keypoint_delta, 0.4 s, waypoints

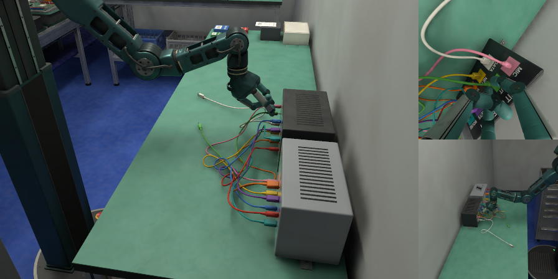R 180 533 953, 68 73 -10, 72 -69 -11, 20, tips 0 29 106, 11 6 154, -11 6 154. Base. Camera 1488, -1 56 83, 100 1 0

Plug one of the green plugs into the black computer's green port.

R513500498511489498490509502t500500500i485491492m516491491 B500500500
